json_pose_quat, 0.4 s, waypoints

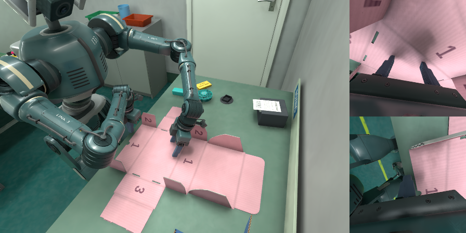R 199 35 23, -4 0 -100, 100 3 -4, 0. L 428 19 19, -32 -19 -93, 53 -85 -1, 68. Base. Camera 700 -461 676, -35 66 -66, 90 42 -6
{"right": {"position": [0.199, 0.035, 0.023], "rotation": [0.014, -0.695, -0.719, 0.016], "gripper": 0.000}, "left": {"position": [0.428, 0.019, 0.019], "rotation": [0.048, 0.944, 0.270, -0.184], "gripper": 0.068}, "base": [0.000, 0.000, 0.000]}

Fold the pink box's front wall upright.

{"right": {"position": [0.219, 0.034, 0.017], "rotation": [0.014, -0.695, -0.718, 0.016]}, "left": {"position": [0.429, 0.019, 0.002], "rotation": [0.049, 0.943, 0.273, -0.184]}}
